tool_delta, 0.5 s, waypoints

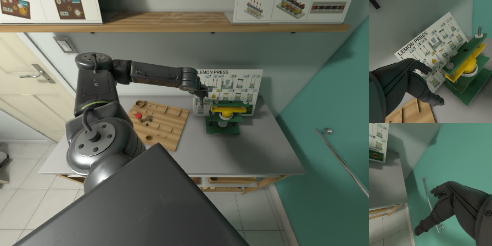R 500 256 66, 0 100 0, 74 0 67, 81, tips 13 -10 103, 18 89 104, 3 90 105, -11 90 102, -24 88 86. L 99 428 480, 24 97 -8, -33 1 -94, 70, tips 13 0 105, 20 -82 107, 5 -83 106, -9 -34 55, -18 -33 50. Base. Head 48 52. Camera 662, 0 79 61, 100 0 0

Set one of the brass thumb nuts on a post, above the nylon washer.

R500501500500500500500 L385563529498489510476t500489500i500511499m500516500r500500500l500500500 B500500500
